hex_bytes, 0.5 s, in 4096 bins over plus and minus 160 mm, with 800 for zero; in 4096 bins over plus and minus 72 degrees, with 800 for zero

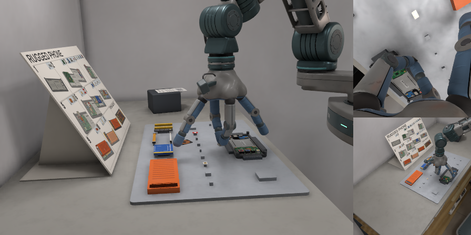R 96 238 744, 0 100 0, -26 0 96, 0, tips 0 -8 157, 107 0 151, 0 7 158, -108 0 150. Camera 286, -1 24 97, 100 4 0

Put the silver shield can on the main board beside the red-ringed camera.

5E37BE7EB7FA7FC95DFFF8008008007EC80080A800800800869800835
